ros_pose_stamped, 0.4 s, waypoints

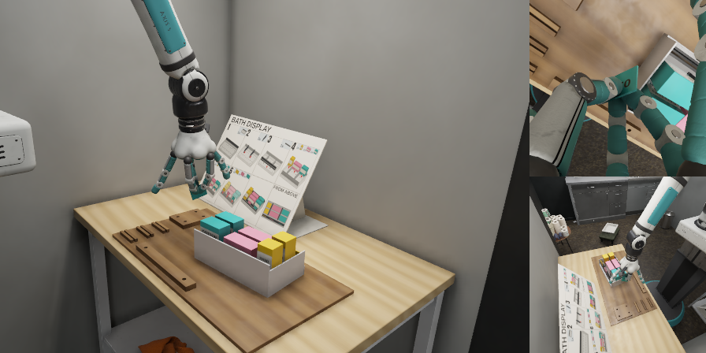R 552 -13 163, 12 5 -99, -36 -93 -9, 1, tips 0 -7 146, 89 -29 145, 6 7 147, -6 7 147, -94 -30 144. Base. Camera -63 -767 518, 72 62 -32, 67 -74 4
pose: {position: {x: 0.5523, y: -0.0125, z: 0.1628}, orientation: {x: -0.981, y: 0.184, z: -0.055, w: 0.034}}
gripper: {position: 0.0013}
thumb: {thumb_x: 0.0000, thumb_y: -0.0067, thumb_z: 0.1455}
index: {index_x: 0.0893, index_y: -0.0292, index_z: 0.1448}
middle: {middle_x: 0.0064, middle_y: 0.0073, middle_z: 0.1471}
ring: {ring_x: -0.0061, ring_y: 0.0074, ring_z: 0.1470}
little: {little_x: -0.0944, little_y: -0.0305, little_z: 0.1436}
base: {forward: 0.0000, left: 0.0000, turn_left: 0.000}

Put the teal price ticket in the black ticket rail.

pose: {position: {x: 0.5822, y: -0.0511, z: 0.1671}, orientation: {x: -0.907, y: 0.417, z: 0.050, w: 0.039}}
gripper: {position: 0.0000}
thumb: {thumb_x: 0.0000, thumb_y: -0.0014, thumb_z: 0.1426}
index: {index_x: 0.0900, index_y: -0.0291, index_z: 0.1446}
middle: {middle_x: 0.0007, middle_y: 0.0018, middle_z: 0.1428}
ring: {ring_x: -0.0005, ring_y: 0.0016, ring_z: 0.1433}
little: {little_x: -0.0997, little_y: -0.0324, little_z: 0.1392}
base: {forward: -0.0001, left: -0.0002, turn_left: 0.000}
